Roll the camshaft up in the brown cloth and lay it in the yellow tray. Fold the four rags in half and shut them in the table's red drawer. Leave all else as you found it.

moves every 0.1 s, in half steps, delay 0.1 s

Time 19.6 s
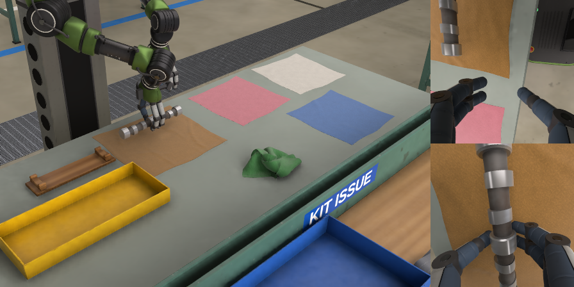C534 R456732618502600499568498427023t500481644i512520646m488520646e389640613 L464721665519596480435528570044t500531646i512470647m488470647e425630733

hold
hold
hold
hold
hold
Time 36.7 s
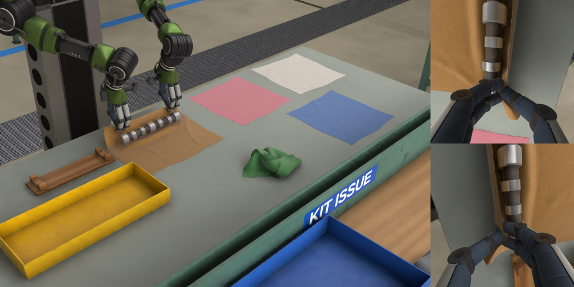C534 R432728607507599492568489427000t500495645i512507646m488506647e361642617 L469728641507599492432510573000t500505645i512494647m488495647e442641706

R513492485 L513494487
R513494485498500499500 L515494484498500499500
R513496485 L515496484
R513498485 L515498484
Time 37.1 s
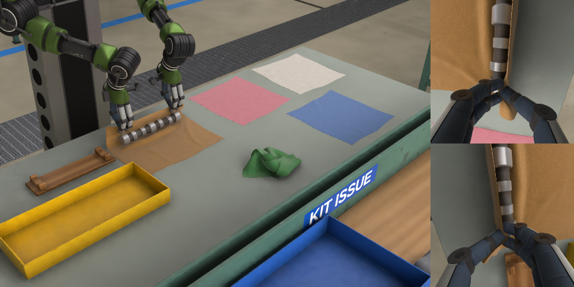C534 R435727604508599491568488427000t500495645i512507646m488506647e363642617 L472727639508599492432511573000t500505645i512494647m488495647e443641704

R515498484 L515500484
R515500484 L515500484
R515500484 L515498484
R513500485 L515498484
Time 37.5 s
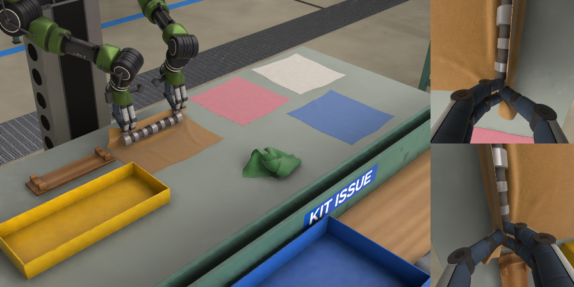C534 R437726601508599491568488427000t500495645i512507646m488506647e365642616 L475727636508599491432512573000t500505645i512494647m488495647e444642701

R515498484 L513498485
R513500485 L513500485
R513500485 L513500487
R511500485 L513500487
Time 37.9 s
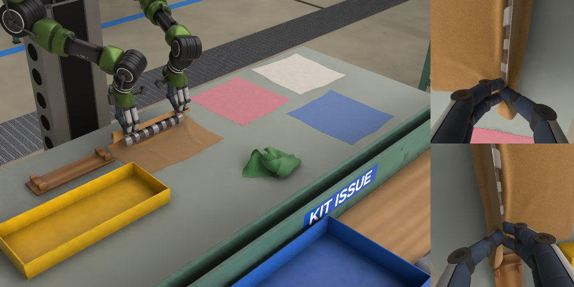C534 R440727598508599491568488427000t500495645i512507646m488506647e369642616 L477726633508599492432511573000t500505645i512494647m488495647e446642698

R513500487500500500500 L513500487502500500500
R511502487502500501500 L513502487
R511504487 L511504487
R511504487 L511504487
